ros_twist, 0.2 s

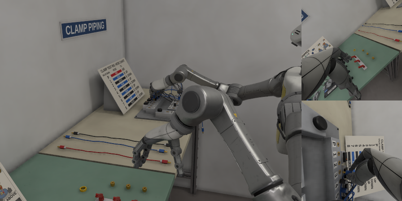R 851 -343 945, 50 -49 -71, 74 67 6, 0, tips 17 38 133, 17 60 135, 7 49 68, -11 46 60. L 403 529 1052, 0 0 -100, -100 0 0, 104, tips 9 10 133, 25 -112 135, 7 -113 135, -11 -113 131. Base. Camera 120 1146 1469, 43 -85 -32, -89 -45 -1

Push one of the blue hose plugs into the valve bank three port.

right_twist: {linear: {x: 0.000, y: 0.000, z: 0.000}, angular: {x: 0.00, y: 0.00, z: 0.00}}
right_gripper: {position: 0.000}
right_thumb: {thumb_x: 0.000, thumb_y: 0.000, thumb_z: 0.000}
right_index: {index_x: 0.000, index_y: 0.000, index_z: 0.000}
right_middle: {middle_x: 0.000, middle_y: 0.000, middle_z: 0.000}
right_ring: {ring_x: 0.000, ring_y: 0.000, ring_z: 0.000}
left_twist: {linear: {x: 0.000, y: 0.000, z: 0.000}, angular: {x: 0.00, y: 0.00, z: 0.00}}
left_gripper: {position: 0.104}
left_thumb: {thumb_x: 0.000, thumb_y: 0.000, thumb_z: 0.000}
left_index: {index_x: 0.000, index_y: 0.000, index_z: 0.000}
left_middle: {middle_x: 0.000, middle_y: 0.000, middle_z: 0.000}
left_ring: {ring_x: 0.000, ring_y: 0.000, ring_z: 0.000}
cmd_vel: {linear: {x: 0.000, y: 0.000}, angular: {z: 0.00}}
